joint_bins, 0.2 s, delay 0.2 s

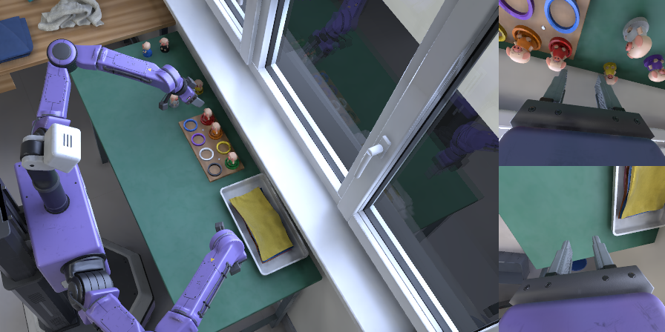R joints 150 61 39 115 83 93 -83, 469 -289 872, 14 2 -99, 99 10 14, 40. L joints 140 63 38 106 -79 -67 71, 591 370 843, 53 11 -84, -21 98 -1, 54. Torso joints 555. Base. Camera 167 -734 2410, 28 42 -86, 92 -38 11

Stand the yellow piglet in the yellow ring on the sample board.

128 128 128 129 128 128 129 108 119 127 130 113 128 131 124 151 129 128 128 128
